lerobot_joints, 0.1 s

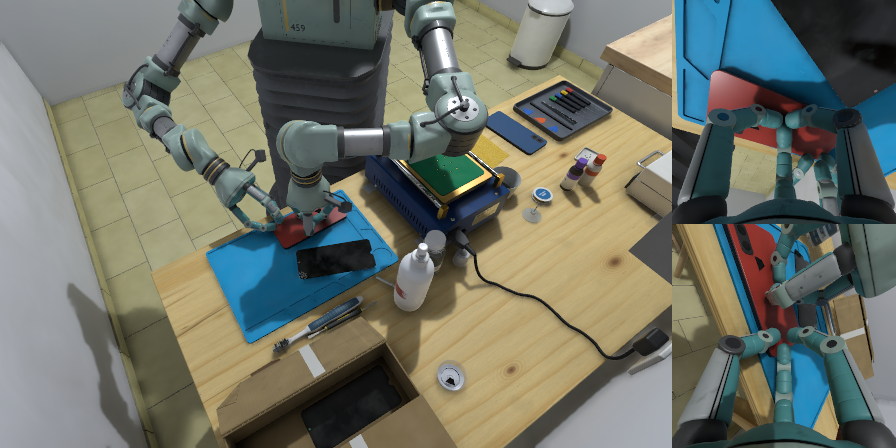R joints 41 37 -57 106 -116 46 -156, 501 -5 28, 29 84 -47, 91 -8 42, 10, tips 0 -13 147, 11 6 147, -11 7 147. L joints 75 23 -86 99 -140 110 49, 481 73 12, 0 0 -100, 98 17 0, 5, tips 0 11 133, 9 -5 133, -9 -5 133. Torso joints 266. Camera 982 256 730, -57 -15 -81, -22 98 -2
{"right_j1.pos": 40.5, "right_j2.pos": 36.9, "right_j3.pos": -56.8, "right_j4.pos": 106.4, "right_j5.pos": -116.0, "right_j6.pos": 45.8, "right_j7.pos": -155.6, "right_grip.pos": 7, "right_thumb_x.pos": 0.0, "right_thumb_y.pos": -13.3, "right_thumb_z.pos": 146.6, "right_index_x.pos": 11.4, "right_index_y.pos": 6.0, "right_index_z.pos": 146.7, "right_middle_x.pos": -11.3, "right_middle_y.pos": 6.7, "right_middle_z.pos": 146.5, "left_j1.pos": 75.2, "left_j2.pos": 23.4, "left_j3.pos": -85.6, "left_j4.pos": 99.0, "left_j5.pos": -139.7, "left_j6.pos": 110.2, "left_j7.pos": 49.5, "left_grip.pos": 4, "left_thumb_x.pos": 0.0, "left_thumb_y.pos": 10.6, "left_thumb_z.pos": 132.5, "left_index_x.pos": 9.3, "left_index_y.pos": -5.2, "left_index_z.pos": 132.5, "left_middle_x.pos": -9.3, "left_middle_y.pos": -4.9, "left_middle_z.pos": 132.7, "t1.pos": 265.9}

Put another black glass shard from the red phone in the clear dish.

{"right_j1.pos": 40.4, "right_j2.pos": 36.9, "right_j3.pos": -57.0, "right_j4.pos": 106.1, "right_j5.pos": -116.0, "right_j6.pos": 45.9, "right_j7.pos": -155.7, "right_grip.pos": 13, "right_thumb_x.pos": 0.0, "right_thumb_y.pos": -13.4, "right_thumb_z.pos": 146.6, "right_index_x.pos": 11.6, "right_index_y.pos": 6.2, "right_index_z.pos": 146.9, "right_middle_x.pos": -23.3, "right_middle_y.pos": 4.7, "right_middle_z.pos": 150.5, "left_j1.pos": 76.0, "left_j2.pos": 26.9, "left_j3.pos": -83.5, "left_j4.pos": 104.1, "left_j5.pos": -140.0, "left_j6.pos": 109.2, "left_j7.pos": 50.3, "left_grip.pos": 0, "left_thumb_x.pos": 0.0, "left_thumb_y.pos": 6.6, "left_thumb_z.pos": 130.6, "left_index_x.pos": 4.2, "left_index_y.pos": -2.4, "left_index_z.pos": 128.9, "left_middle_x.pos": -4.3, "left_middle_y.pos": -2.9, "left_middle_z.pos": 129.8, "t1.pos": 265.8}
